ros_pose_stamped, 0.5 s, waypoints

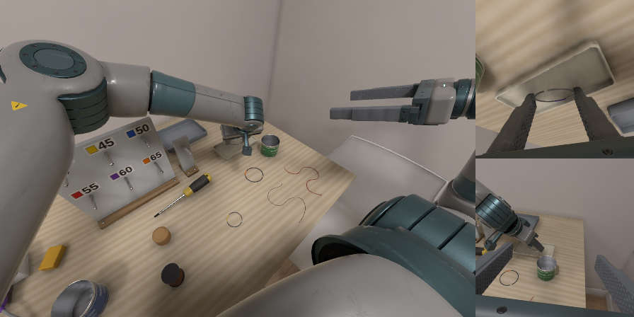R 342 -460 1067, 86 32 -40, 32 -95 -7, 128. L 595 -282 830, 56 -13 -82, 22 98 0, 59. Camera 124 -41 1287, 60 -32 -73, -47 -88 0
right_pose: {position: {x: 0.3420, y: -0.4595, z: 1.0673}, orientation: {x: -0.828, y: -0.118, z: -0.536, w: 0.116}}
right_gripper: {position: 0.1280}
left_pose: {position: {x: 0.5950, y: -0.2821, z: 0.8297}, orientation: {x: 0.105, y: 0.948, z: -0.035, w: 0.299}}
left_gripper: {position: 0.0594}

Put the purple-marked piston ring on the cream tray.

right_pose: {position: {x: 0.3419, y: -0.4596, z: 1.0674}, orientation: {x: -0.827, y: -0.119, z: -0.536, w: 0.117}}
left_pose: {position: {x: 0.5948, y: -0.2820, z: 0.8211}, orientation: {x: 0.106, y: 0.948, z: -0.034, w: 0.299}}
left_gripper: {position: 0.0744}
